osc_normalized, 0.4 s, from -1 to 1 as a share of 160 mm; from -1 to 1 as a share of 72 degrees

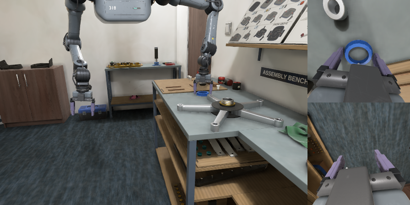R 172 -295 -11, 4 -11 -99, -21 -97 10, 94. L 145 476 17, 0 0 -100, -64 -77 0, 93. Base. Camera 1268 -228 363, -91 29 -30, 31 95 -3

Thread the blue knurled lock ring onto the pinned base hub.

[0.000, 0.000, 0.000, 0.000, 0.000, 0.000, -1.00, -0.002, 0.001, -0.002, -0.006, -0.004, 0.000, -0.17, 0.000, 0.000, 0.000]
